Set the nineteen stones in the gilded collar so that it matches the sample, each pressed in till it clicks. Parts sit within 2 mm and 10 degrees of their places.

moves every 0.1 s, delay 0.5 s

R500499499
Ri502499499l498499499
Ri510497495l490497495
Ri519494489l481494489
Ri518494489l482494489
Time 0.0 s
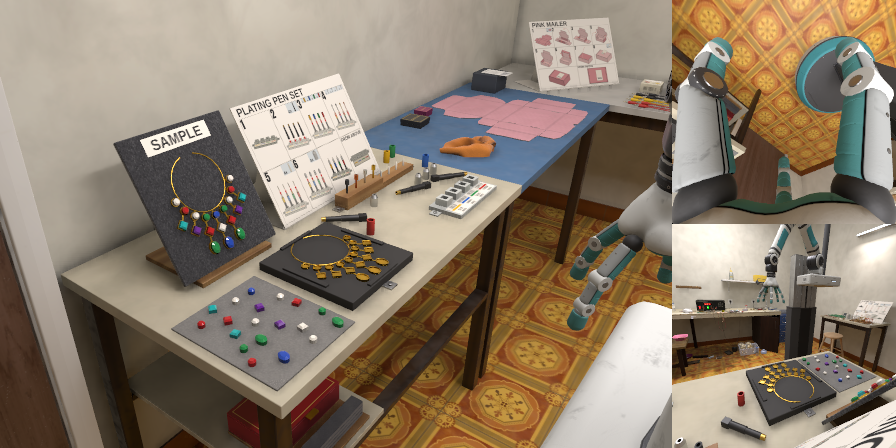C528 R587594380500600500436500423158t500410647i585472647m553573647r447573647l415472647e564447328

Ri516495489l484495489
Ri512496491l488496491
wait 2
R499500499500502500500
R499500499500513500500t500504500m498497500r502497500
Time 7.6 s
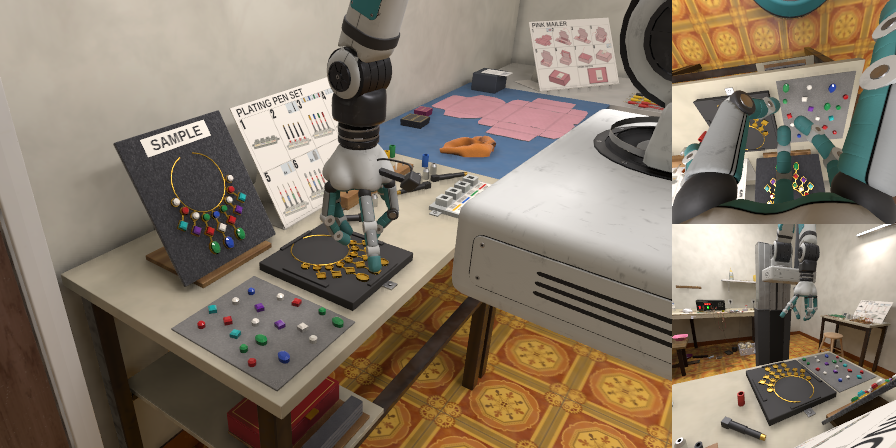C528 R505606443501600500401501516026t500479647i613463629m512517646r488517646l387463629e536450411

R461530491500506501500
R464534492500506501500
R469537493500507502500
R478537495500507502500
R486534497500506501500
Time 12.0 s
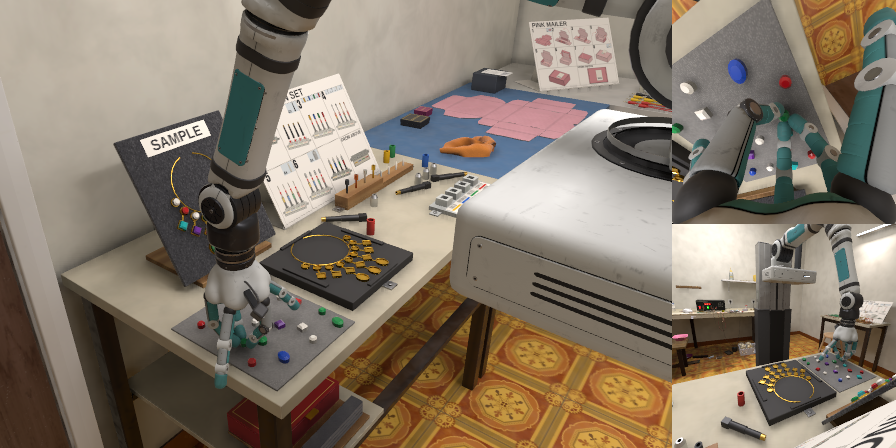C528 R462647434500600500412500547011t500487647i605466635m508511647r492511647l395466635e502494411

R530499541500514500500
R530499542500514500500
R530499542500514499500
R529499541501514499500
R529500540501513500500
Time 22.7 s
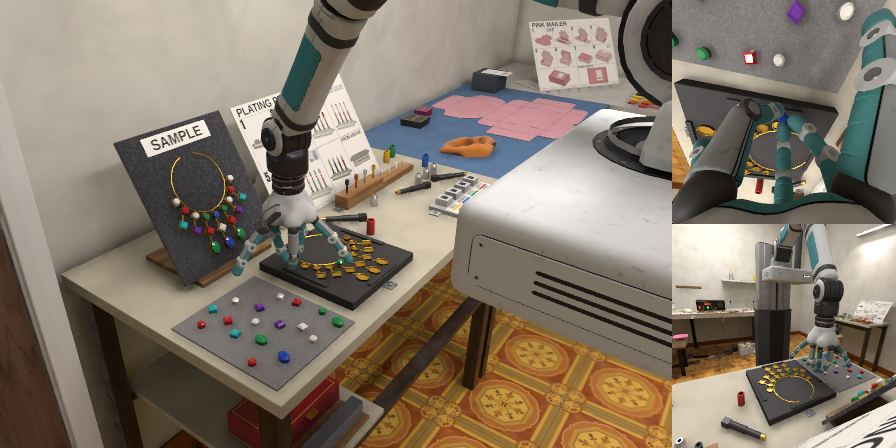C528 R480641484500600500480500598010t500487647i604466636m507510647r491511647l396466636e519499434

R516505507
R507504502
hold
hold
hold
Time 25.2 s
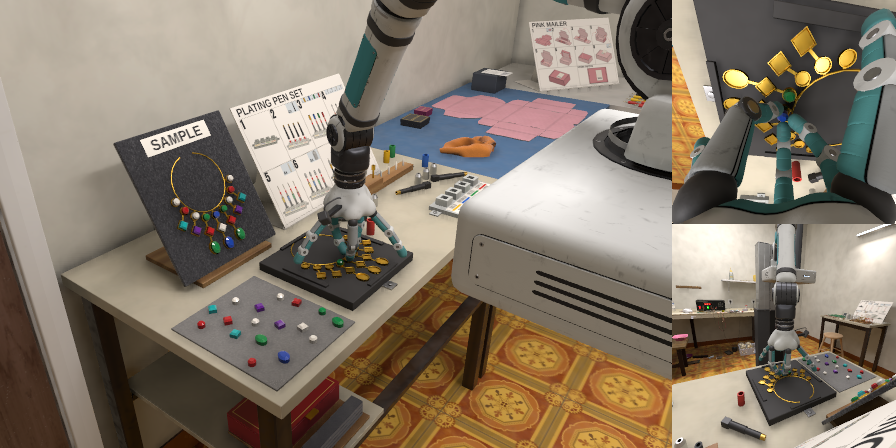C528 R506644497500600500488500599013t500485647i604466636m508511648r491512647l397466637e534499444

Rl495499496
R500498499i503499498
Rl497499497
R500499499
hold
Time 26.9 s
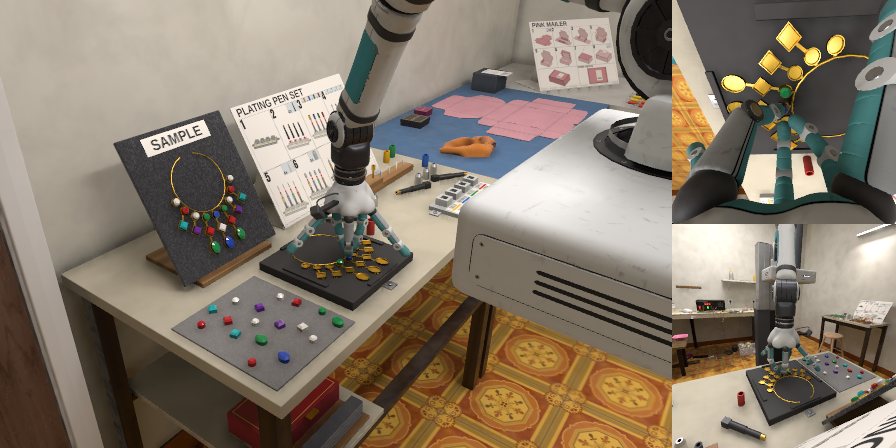C528 R506643497500600500507500600009t500489647i613463629m507510647r492510647l389464631e534498444

R500508499i496501503m496497494l502501502
R501511500i496501504m496497496
R501511500i496501504l502500501
R502509499i495502504l502500501
R502502499i498501501r505495497l501500501
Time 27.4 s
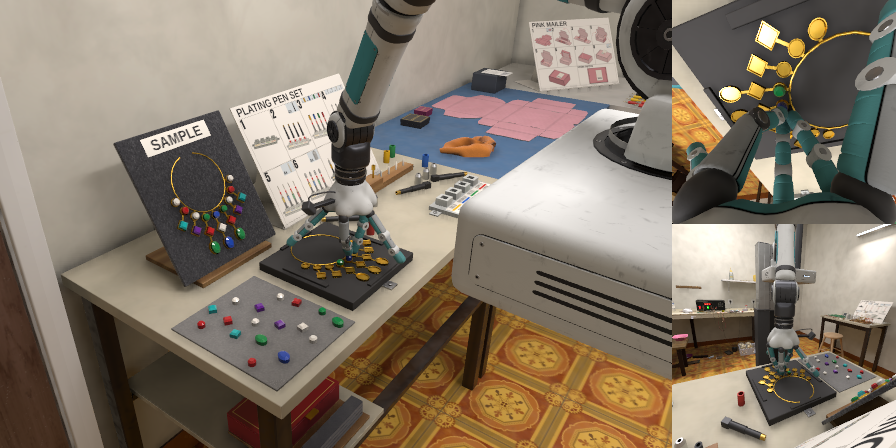C528 R506644497500600500529500596000t500494647i613463629m507506651r494506650l389464631e535499444

R503494498t500499500l504501503
R507490494
R510488491t500502499l502501501
R508492492l501501501
hold
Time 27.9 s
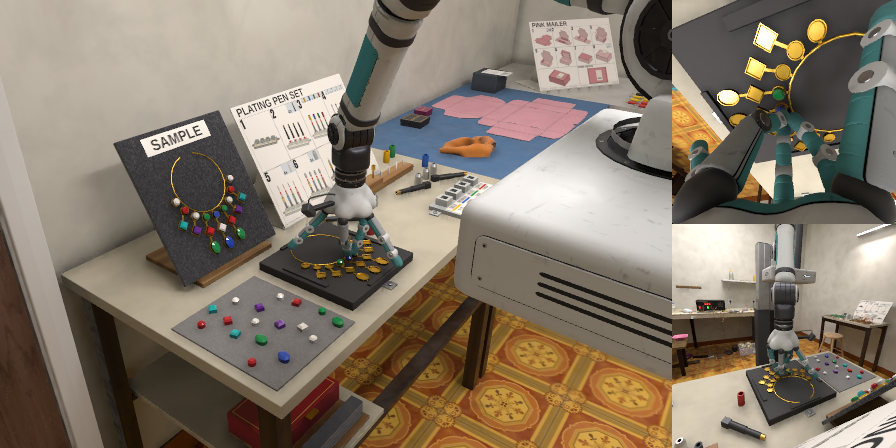C528 R506644497499600500530500595000t500498645i607465634m507508649r494508650l392465634e535500444

hold
Rt500502498
Ri504499497m495497497r504496497
R498499496500502500500t500497500m498500498r501500498l498499498
R495499491500505500500t500486501m504509500r496508498l494498495
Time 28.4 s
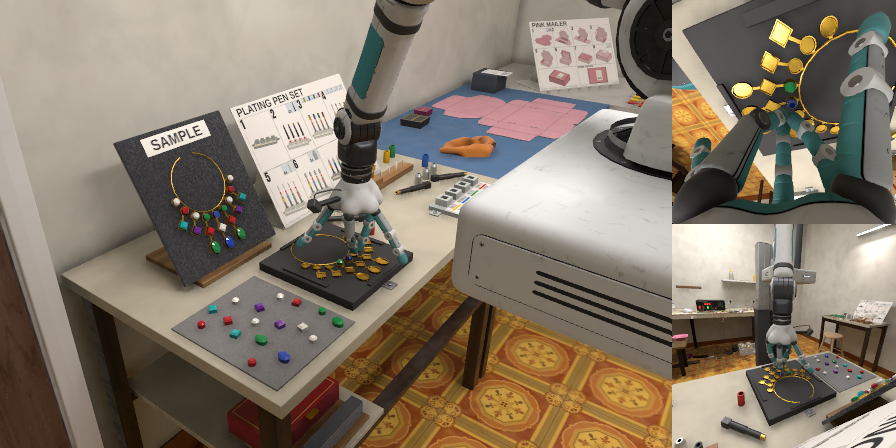C528 R509641495499600500530500596000t500496646i603467638m507507648r494507650l396466636e536494443

R489499484500507500500t500481501i507498494m505510499r493512499l492497493
R484499477500508500500t500484500i507498494m507513501r493513499l493498494
R478499469500508500500i504498496m505507499
R474499464500508500500i503499497r497504499
R473499461500508500500
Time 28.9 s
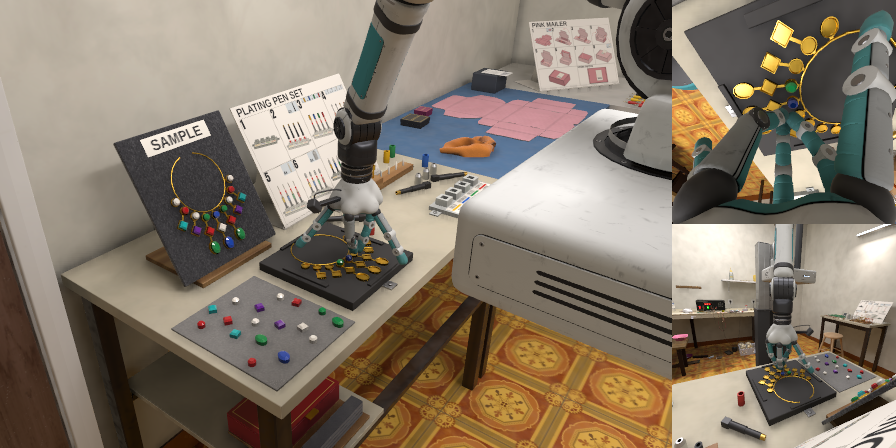C528 R509641494500600500531500595000t500495646i605466636m507507648r494506649l396466637e536494443

R472499460500508500500t500501500
R472499460500508500500
R472500460500508500500
R472499460500508500500
R472499460500509501500
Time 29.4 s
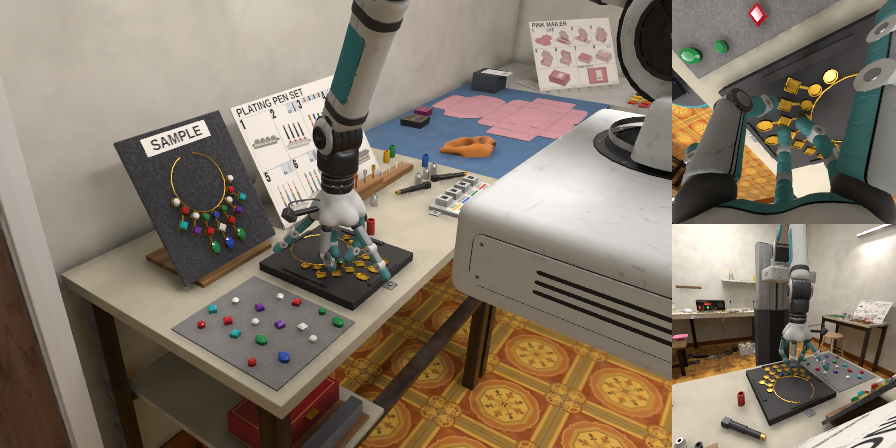C528 R498641481500600500544500590031t500476646i611464631m514519647r487519647l388464630e528491437

R472502461500509501500
R474506462499508500500
R477510467499508500500
R482513475500508501500
R490514484500507501500
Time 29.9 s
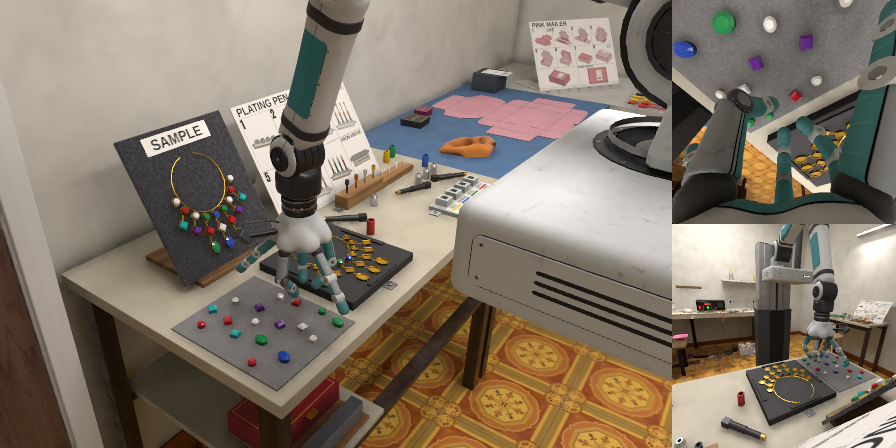C528 R483641459501600501558499582031t500477646i613464629m514519646r486519647l388464629e516487426

R496511492500505501500
R500506497
hold
hold
hold
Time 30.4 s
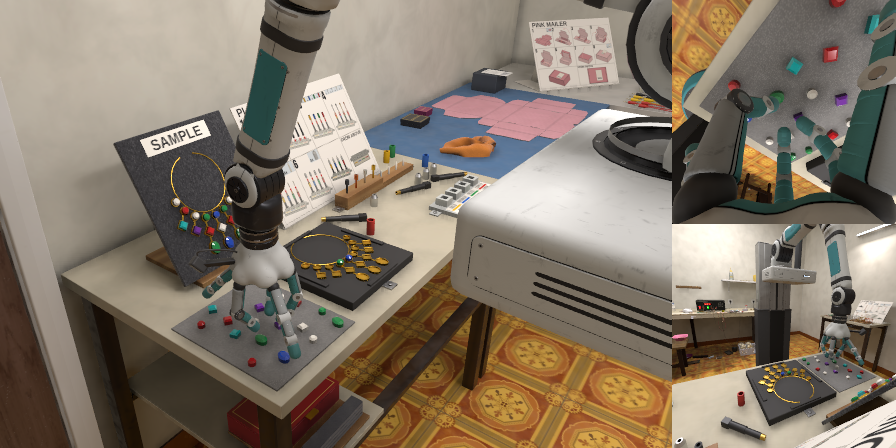C528 R469645440501600500570499571031t500477646i613464629m514519646r486520647l388464629e505491415

hold
R501499501
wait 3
R502504500500501500500t500503500m498498500r502497500
R502509500499502500500t500504500m496495500r503496500
R502508500t500504500m494492500r503496500
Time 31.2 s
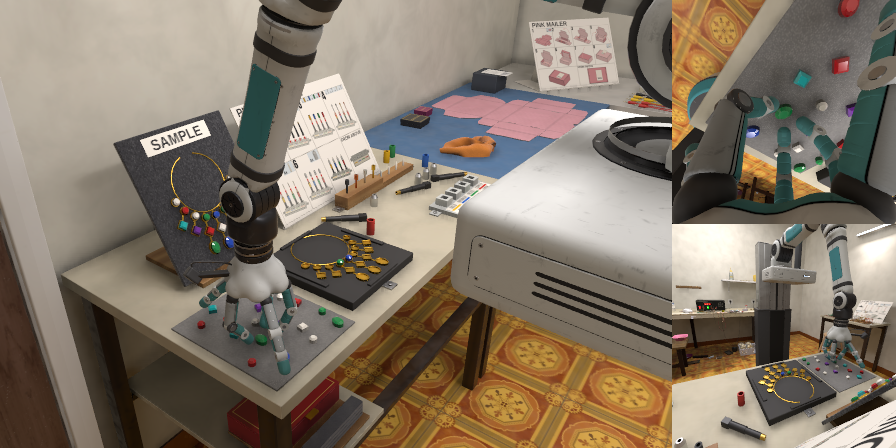C528 R467649438500600500573500568031t500477646i613464629m514519646r486520647l388464629e504493414

R501504500500501500500t500504500m497496500r503496500
Rt500504500m497496500r503496500
Rt500504500r503496500
Rt500502499i498500501m498497499r502498499l501500501
Rt500502499i496501503m497496498r502497498l504501503
Ri495501504l505501504
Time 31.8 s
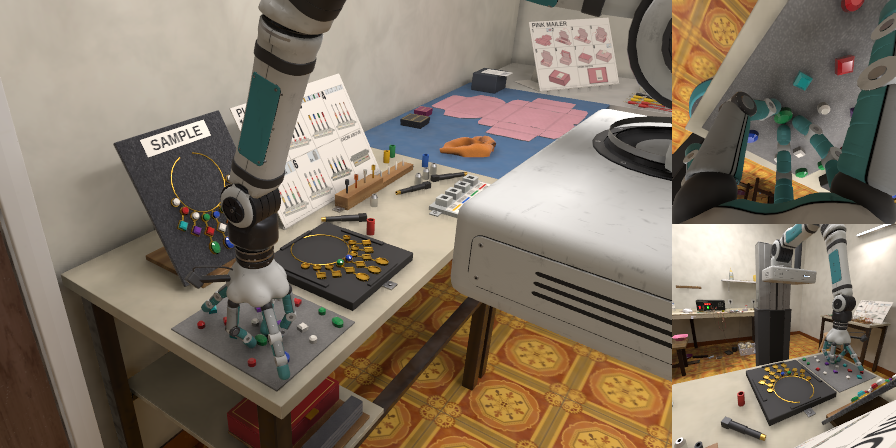C528 R468651439500600500575500567022t500481646i613464629m510515647r488516647l388464629e503496415

R501501499i497501503m498497499l505501504
R502496498i498501502r502498499
R503489500i498501502l502501502
R507481506500499500500t500502499i498501502m499498499
R515477514500498500500r501498500
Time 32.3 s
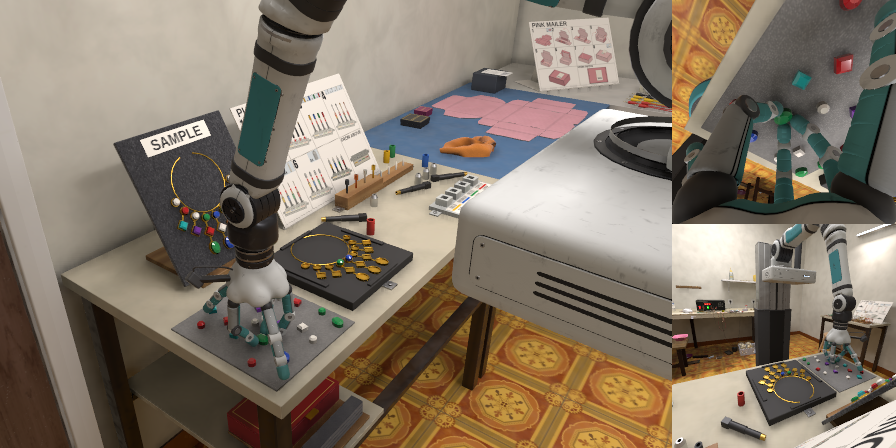C528 R468651439500600500575500566017t500484646i610464631m509513647r490514647l390464631e503496415

R524480524500497500500
R531486531500497500500
R534493534500497500500
R535497535500497500500
R536499535500497500500
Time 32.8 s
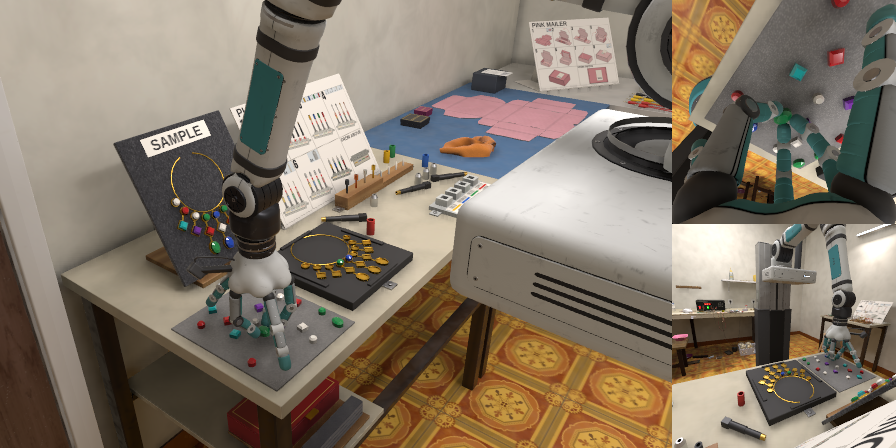C528 R469646440500600500574500567016t500484646i607465635m509512647r490513646l394465635e505492415

R536499535500497500500
R535499535500497500500
R535499535500497500500
R535499535500497500500
R535499535501496499500
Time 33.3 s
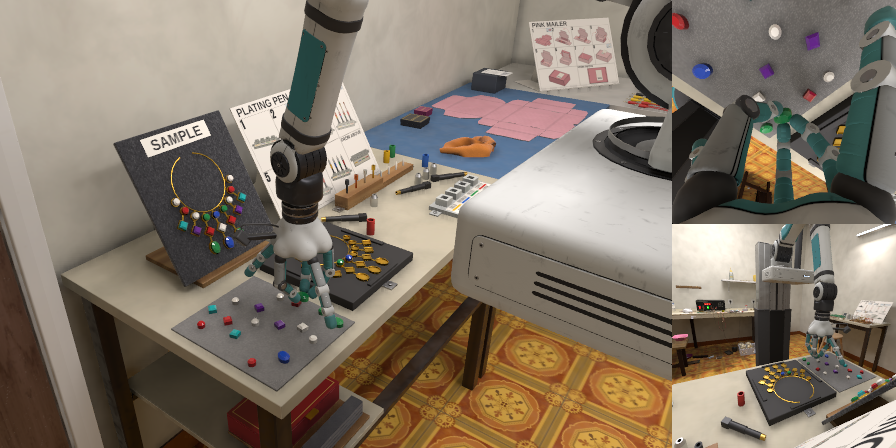C528 R486641458500600500570500571016t500484646i606466635m509512647r490513647l394466635e516486425

R535499535501496499500
R534499534500497500500
R530500530500497500500
R525502525501497500500
R517504517501498500500
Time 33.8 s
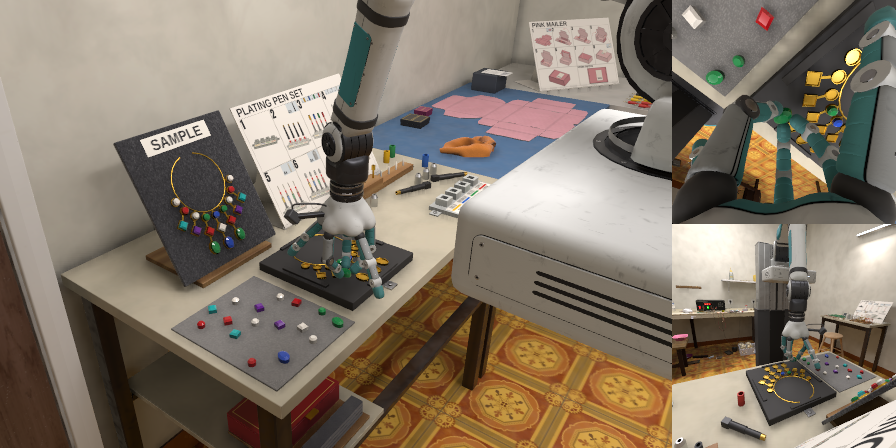C528 R506641477499600499566501575016t500484646i606466635m509512647r490513647l394466635e529487437

R511506509500498499500
R505504503
hold
hold
hold
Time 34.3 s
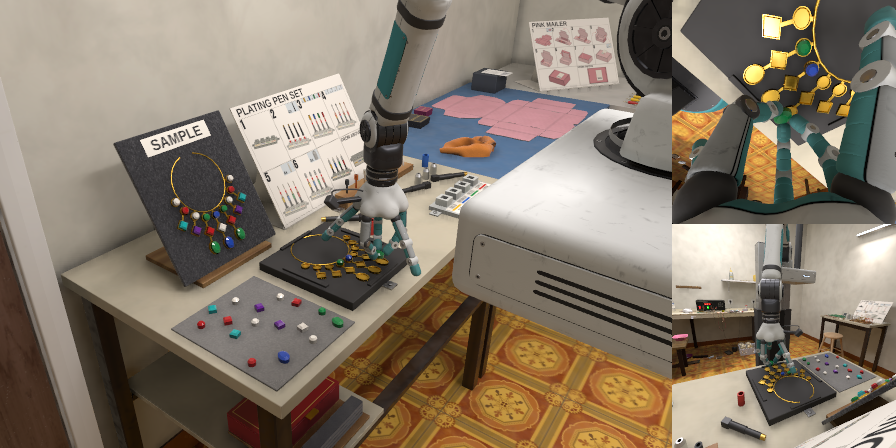C528 R522642494499600500561500579016t500484646i606466635m509512647r490513647l394466635e542491445

hold
hold
R499499499m500499500r500497499l501500500
hold
hold
hold
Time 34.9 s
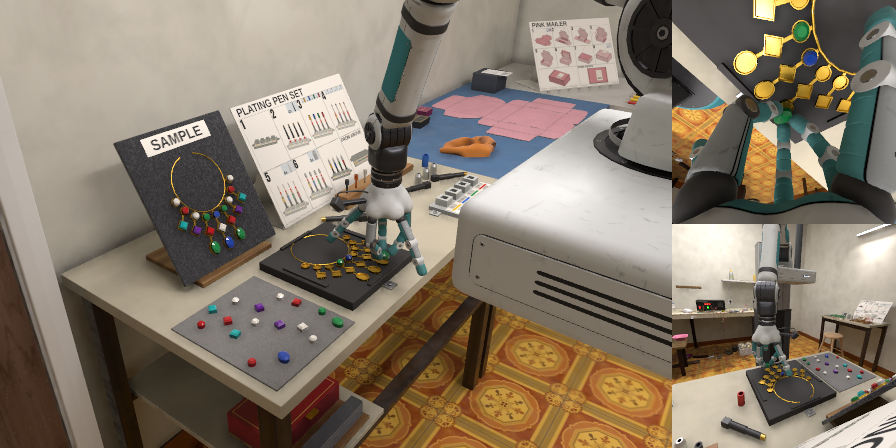C528 R523643495500600500560500580016t500484646i606466635m509512647r490513647l394466635e543493446

R501503500500501501500
R501507501
R501507501500501500500
R501504500r502498499
R500501499
hold
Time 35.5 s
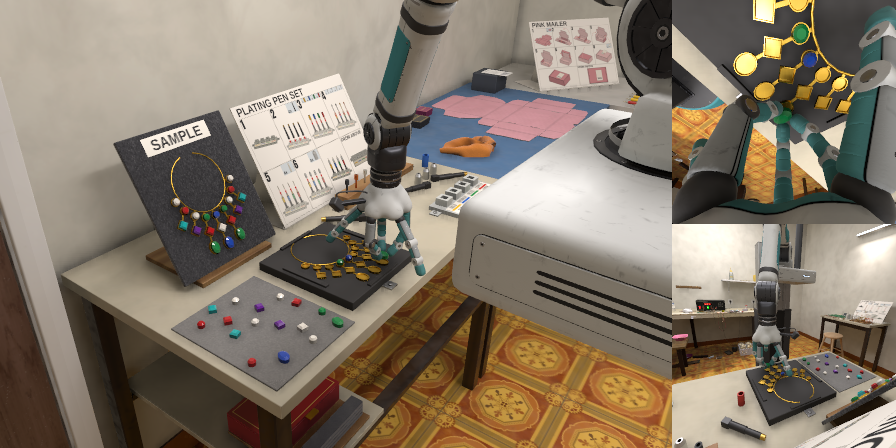C528 R523644495500600500560500580016t500484646i606466635m509512647r489513647l395466635e543493446

hold
hold
R500500499500501500500t500501499r501499499
R500500499500503500500t500499500m499500500r500499500
R501498499m500501500r500501500
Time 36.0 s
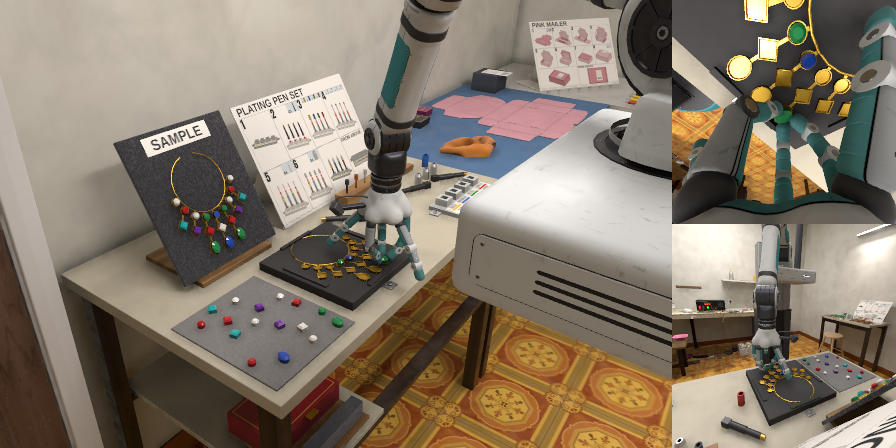C528 R523646495500600500561500579016t500484646i606466635m510512647r490512647l395466635e543496447

R501496499t500499500m501501500r499501500
R500492499t500499500m501501500
R500489499t500498500m501502500r499501500
R501492499t500497500i503499498m502504500r498503500l497499498
R501497499t500498500i505498496l495498496
Ri505498495m501502499r500502499l495498496
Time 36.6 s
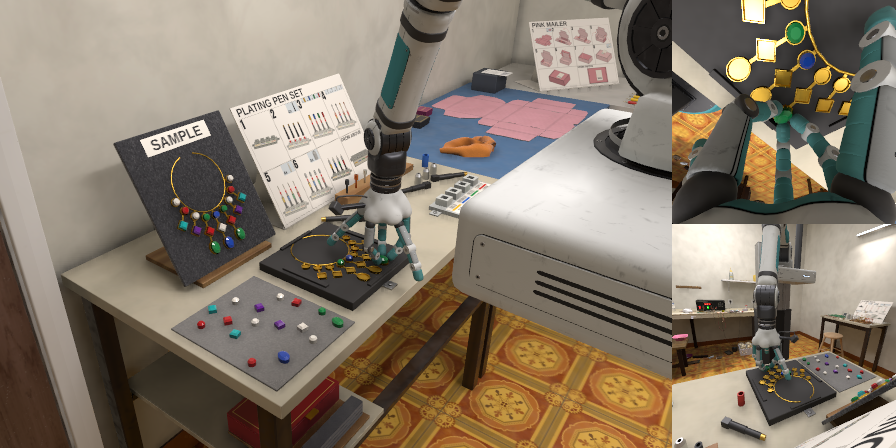C528 R523646495500600500563500578017t500483646i606466635m510512647r489513647l395466635e543496447

Rl495499496
R500499499501501500500t500501500i503499497m498498500r502498500l496499497
R501498499501505500500t500505500m497496500r503497500
R501497499500510500500i504499496r503496500
R502498500500513500500t500505500m497495500r503496500
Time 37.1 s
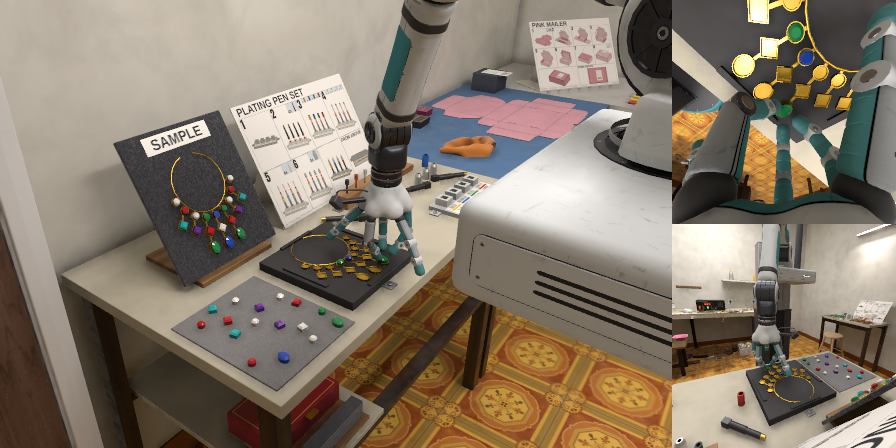C528 R523643495500600500563500578023t500480646i609465633m511516647r488515647l392465633e543493446

R502500500500513500500t500505500m497496500r503496500
R501500500500512500500t500505500m497496500r503496500
R501500500500512500500t500505500m497495500r503496500
R502499499500513500500t500505500m496495500r503495500
R502499499500513500500t500505500m495494501r504495500
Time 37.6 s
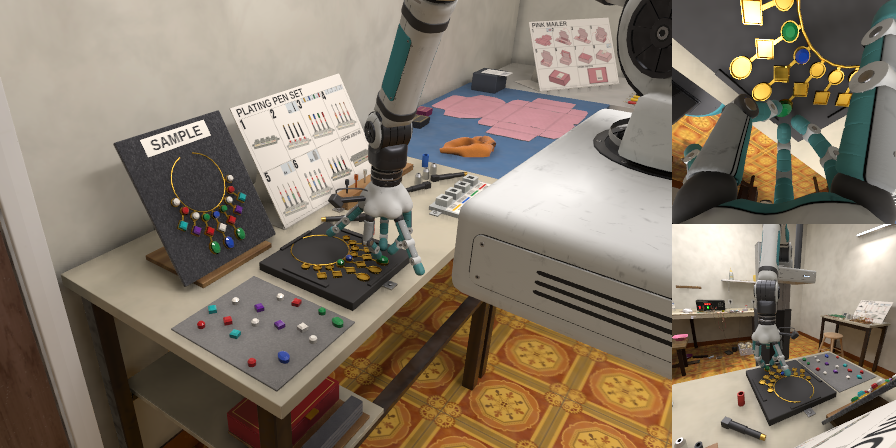C528 R523643495500600500569500573017t500484646i610464632m509513647r490514647l387463629e543493446

R501499500500513500500t500505500m495495501r505494501
R501500499500512500500t500503498i503499497m495495497r504496497l501500501
R501503499t500504498i501499499m494494497r505496496l503501503
R501506499501502500500i500500499r506496497l504501504
R500508499i500500499
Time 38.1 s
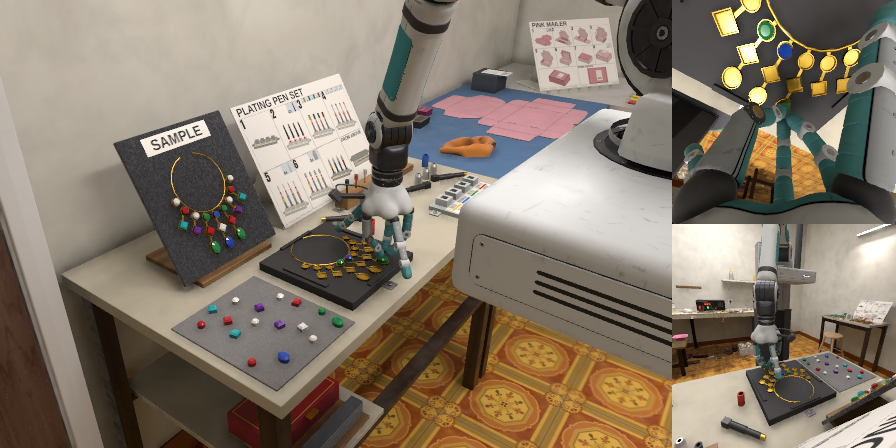C528 R524643495500600500584500554004t500491647i609465633m507508648r493508648l387463629e543493446

R501511499l503501502
R501511499i502500499
R501509499l502501502
R501502499l504501503
R502495498
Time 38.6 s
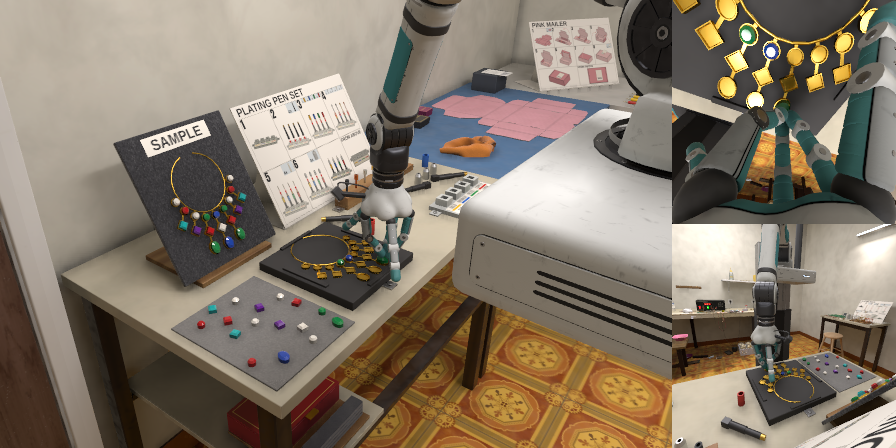C528 R524644496500600500592500539000t500495646i608465634m506505650r493506649l389464631e543494447

R501491492l501501501
R500489486i499500500l501501501
R500492489
Ri498500501l501500501
R501499499i497501502l501500500
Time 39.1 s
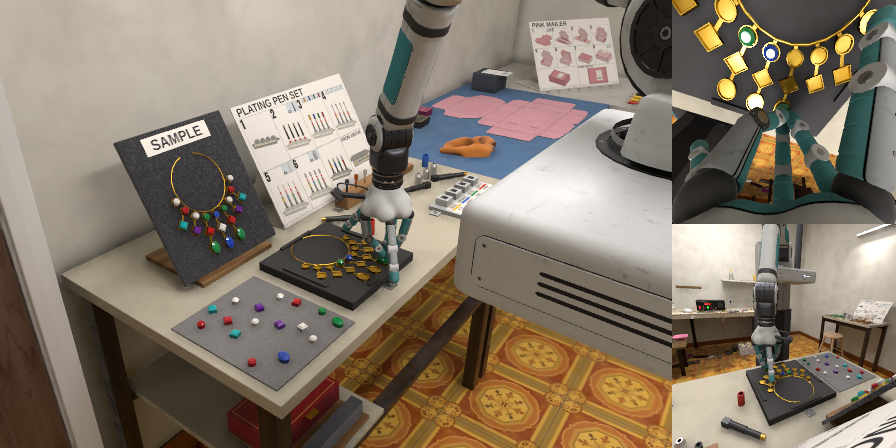C528 R524644496500600500592500539000t500495646i607466634m506506651r493506650l393465634e543494447

R501499499l500500499
R500499499m494495497r505496497l498499498
R498499496t500499499i502499499m497499498r503500497l496498497
R494499492t500490501i506498496m501504498r497507499l494498495
R488499486t500486501i508497494m506511497r498506496l493498494
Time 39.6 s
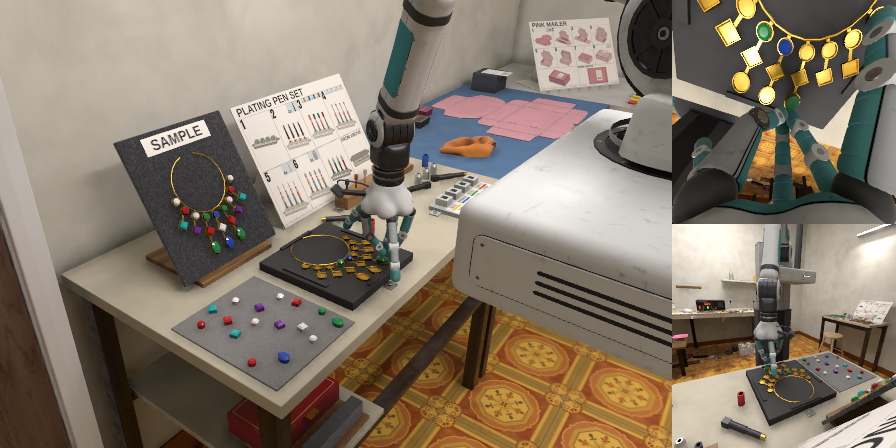C528 R524641492500600501592499539000t500494647i606466635m506505651r494505650l396466637e543490445

R483499480t500488500i506498495m506512496r496509498
R477499473m506512499r496508499
R473499468m504506499
R470499466
R469500465
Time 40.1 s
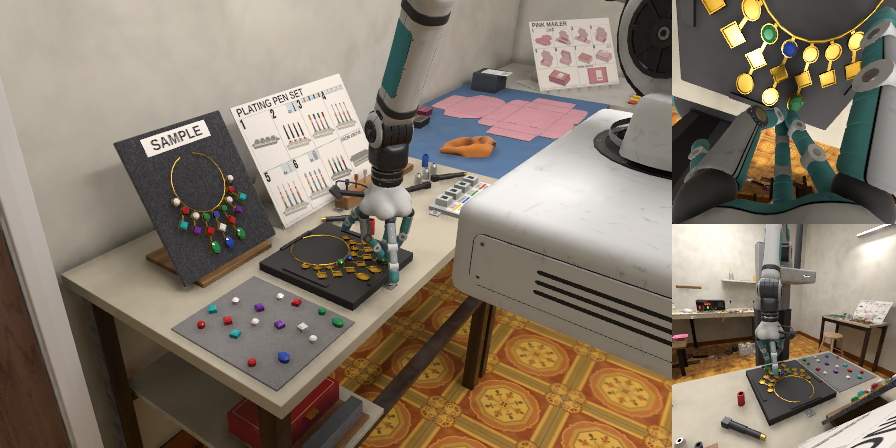C528 R523641490500600500592499539001t500491647i607465634m506505651r493506649l393465634e542489445

R470503464499500501500
R471506466
R475510472
R481512478
R489513486
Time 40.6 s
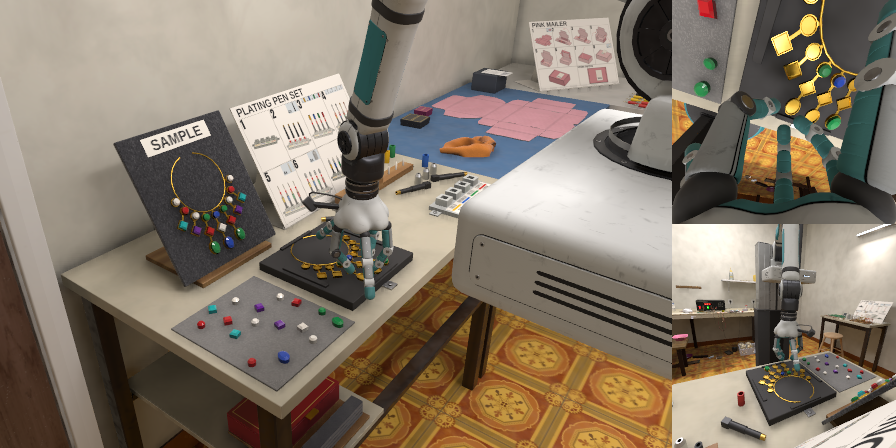C528 R509641476501600501592499539025t500479647i613463629m512516647r488516647l388464629e532486438

R495511493
R499506497
hold
R501499500
hold
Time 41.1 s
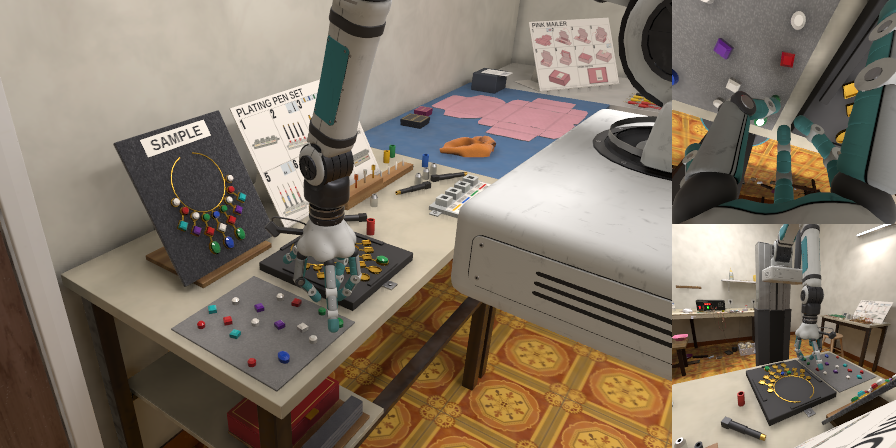C528 R495645459500600500592500539025t500479647i613463629m513517646r488517647l388464629e520488430

hold
hold
hold
R502499500
hold
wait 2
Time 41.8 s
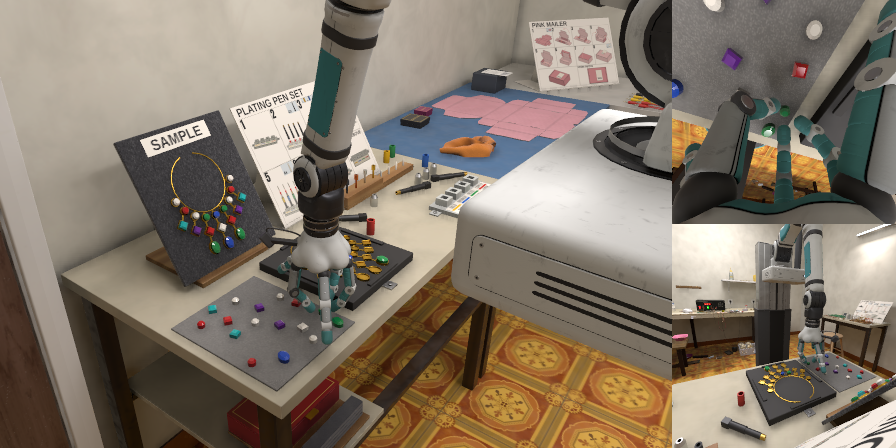C528 R493648458500600500592500539025t500479647i613463629m513517646r488517647l388464629e518491430

R501505500t500504500m498498500r502497500
R500509500t500505500m497497500r503496500
R500508500t500505500m497497500r503496500
R500504500t500505500m497496500r503495500
R501502500t500505500m497496500r503496500
Rm497496500
Rt500503498i499500500m499498499r502497498l501500501
Rt500503498i498501502l504501504
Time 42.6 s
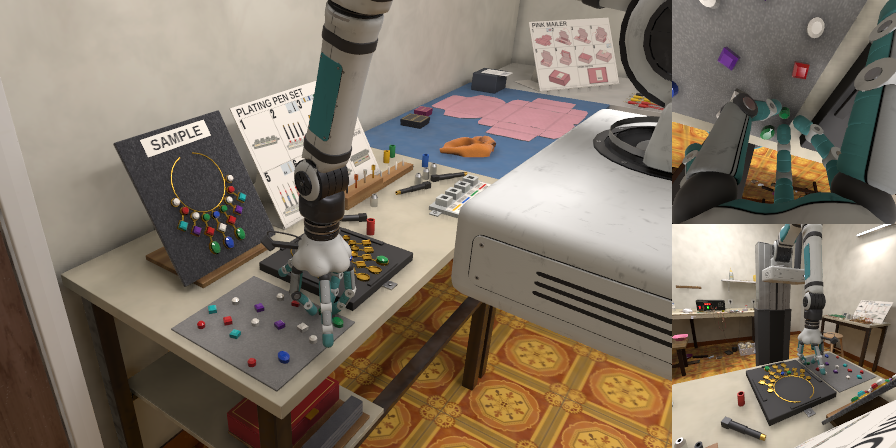C528 R493651458500600500592500539021t500482647i613463629m511516646r489515647l388464629e518493431

Rt500504498i496501504m498497498r503496498l505501504
R500501499i495502505m499497499l505502505
R501496499i496501503
R501489501l503501503
R504481509500504500500l501500500
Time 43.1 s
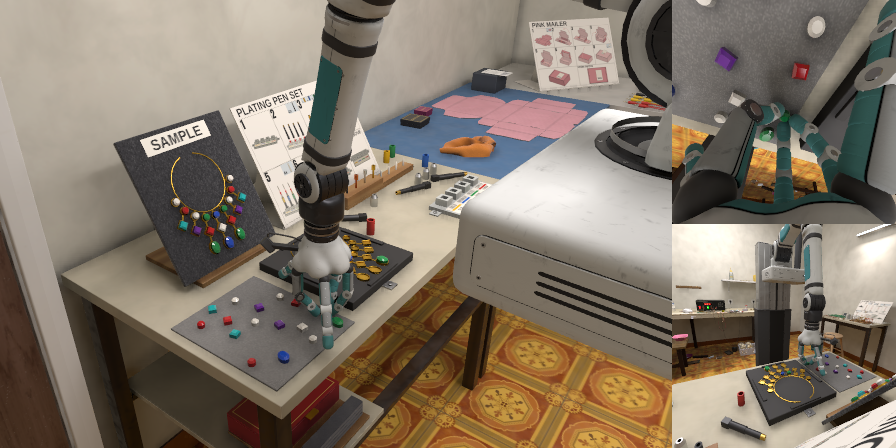C528 R493651458500600500592500539012t500487647i612464630m508512647r491512647l388464629e518494431

R508477518500508500500
R512481530500511500500
R515486540500513500500m498497498l502501501
R517492546500515500500
R518497546500515500500
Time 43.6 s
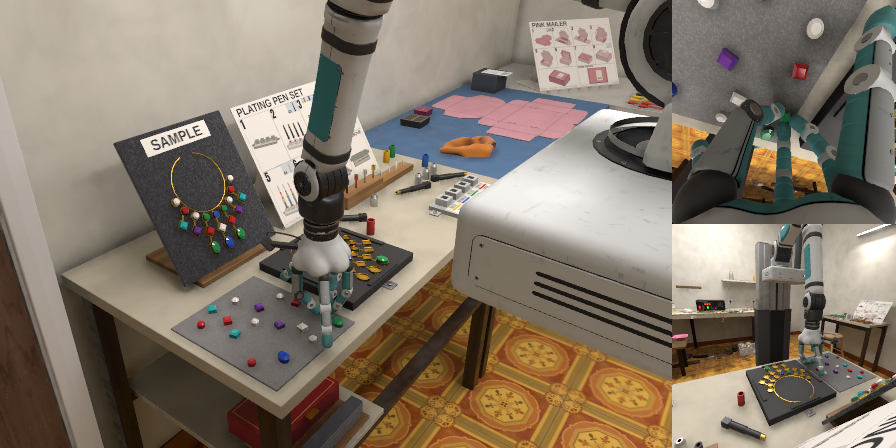C528 R493650458500600500592500539011t500488647i605466636m508512647r492511647l393465635e518492430

R517499545500515500500
R517499544501515500500
R515500540501514500500
R512501533501514500500
R509503523500512500500
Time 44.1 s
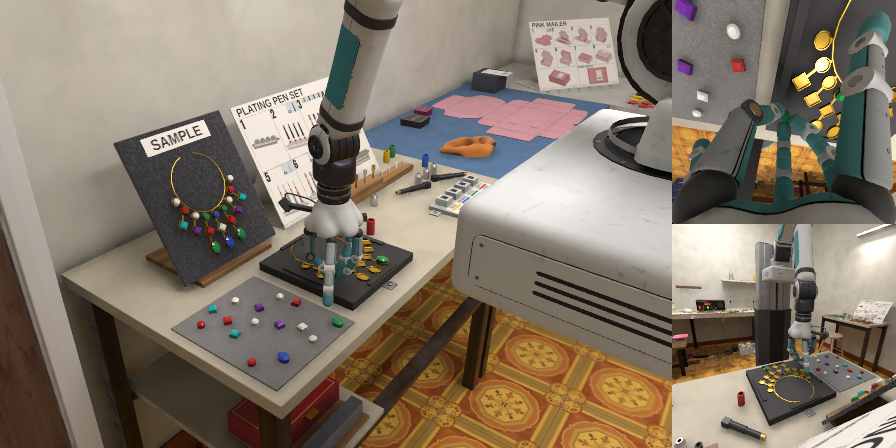C528 R499641476500600500598500519011t500488647i603466638m508511647r492511647l395466636e527488436

R506505513500509500500
R503503505501505500500
hold
R500499499
hold
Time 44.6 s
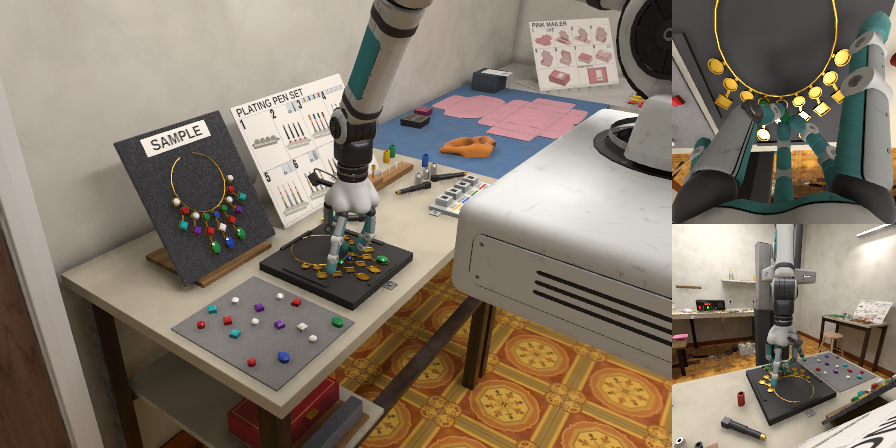C528 R508641498500600500600500491011t500488647i603466638m508511647r492511647l396466636e536497444

hold
hold
R500499499
R500499498
hold
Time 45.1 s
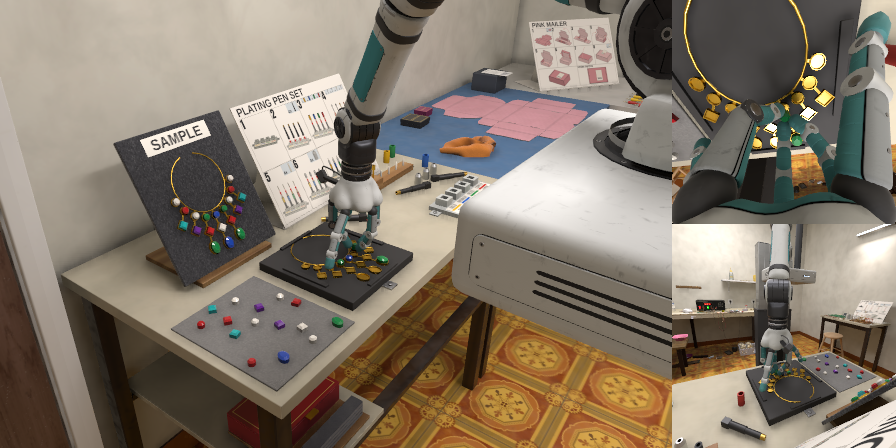C528 R509643502500600500598500482011t500488647i603466638m508511647r492511647l396466636e537500445

R500499499
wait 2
R500504499
R500508499
R501507499
R501504499
R501502499
hold
